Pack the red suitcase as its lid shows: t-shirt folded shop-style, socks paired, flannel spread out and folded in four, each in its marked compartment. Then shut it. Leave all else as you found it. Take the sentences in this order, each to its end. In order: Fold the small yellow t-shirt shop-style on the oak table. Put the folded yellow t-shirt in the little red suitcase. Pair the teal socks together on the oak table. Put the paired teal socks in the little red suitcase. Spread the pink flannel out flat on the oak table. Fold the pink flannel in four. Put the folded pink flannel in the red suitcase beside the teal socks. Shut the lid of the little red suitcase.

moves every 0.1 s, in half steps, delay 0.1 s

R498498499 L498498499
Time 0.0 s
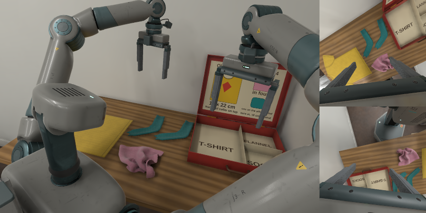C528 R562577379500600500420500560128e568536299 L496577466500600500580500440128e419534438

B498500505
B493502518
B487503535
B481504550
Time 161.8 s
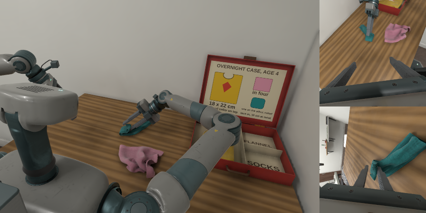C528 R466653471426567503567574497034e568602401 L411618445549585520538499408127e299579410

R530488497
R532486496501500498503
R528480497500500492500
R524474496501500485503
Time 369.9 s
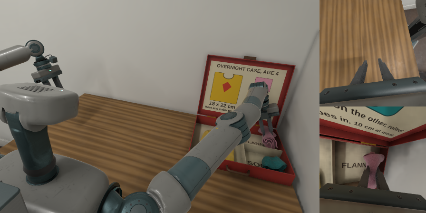C528 R649649457541590488587457476021e572597396 L387623470533594491474499404041e305586422

R472508503
R472510503
R474514502
R474514502
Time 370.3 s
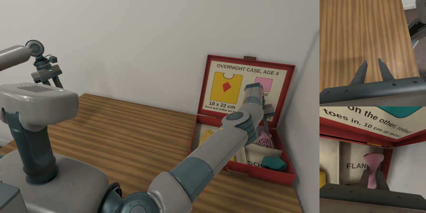C528 R644651458542590489587457476021e575595391 L387623470533594491474499404041e305586422

R474514502
R480514501
R487516499
R495516497
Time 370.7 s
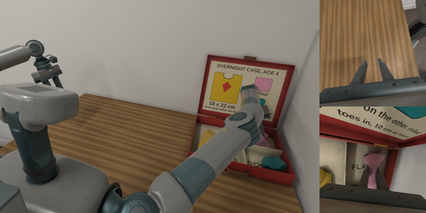C528 R640654459542590489587457476021e576594389 L387623470533594491474499404041e305586422

R497516497
R503512495
R509508494
R515504494
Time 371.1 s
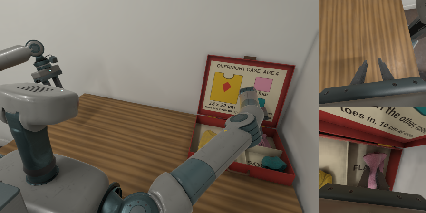C528 R640657459541590489587457475021e577595389 L387623470533594491474499404041e305586422

R515502494
R515502494
R513504493
R511504493
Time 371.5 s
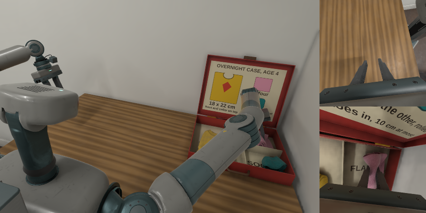C528 R642658459541590489587457475021e577596390 L387623470533594491474500404041e305586422

R505502495
hold
hold
R501502496505500503500
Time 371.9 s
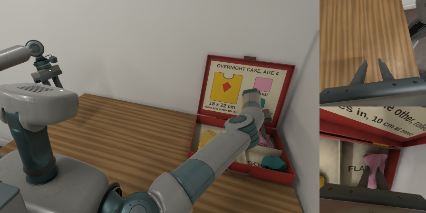C528 R643658458541590489587457475021e577597390 L387623470533594491474499404041e305586422

R501504496508498506510
R497504497514496513509
R492502500517494519509
R488502501517496520500
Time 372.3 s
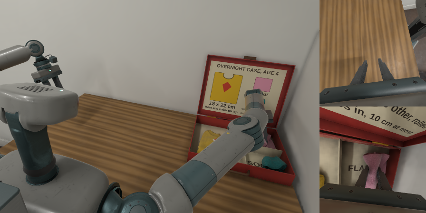C528 R643659458536593495590464475032e580596385 L387623470533594491474499404041e305586422

R484500502517496519518
R483502504514498517500
R481504505512498514512
R481502505509498512500
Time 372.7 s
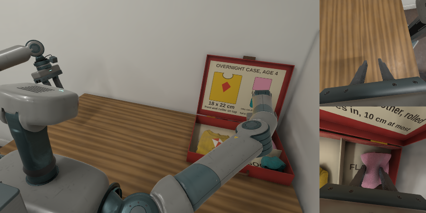C528 R642658458527596504593475473058e583596381 L387623470533594491473500404041e305586422

R481504505509498510511
R481502505507498511500
R483504504504500509510
R483502504502500508500
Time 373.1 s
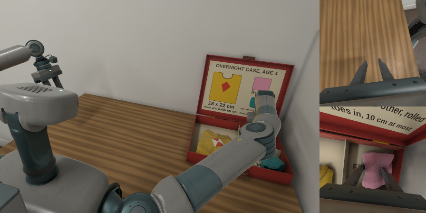C528 R639659459521597508595482473078e585596378 L387623470533594491474499404041e305586422

R483502504502500508509
R484500504
R486502501501500506500
R490500500
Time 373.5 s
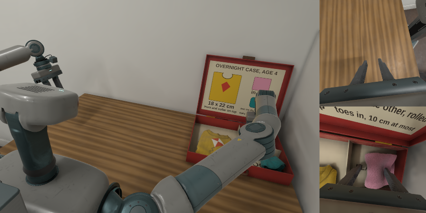C528 R637659460517598509595486473088e585597379 L387623470533594491474499404041e305586422

hold
hold
hold
R501496498500500500496
R505490497502500500500
